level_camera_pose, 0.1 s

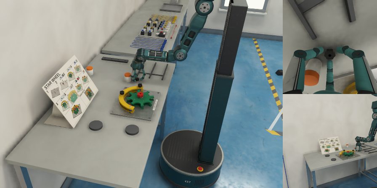R -9 1033 1747, 0 100 0, 38 0 -92, 43, tips 0 -29 152, 25 15 153, -27 16 152. Base. Camera 1053, 1 56 83, 100 -2 0
R498758687500600500538500408043t500500500i500500500m500500500 B500500500

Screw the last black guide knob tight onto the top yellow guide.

R498759687500600500538500408034t500505500i495497500m504498500
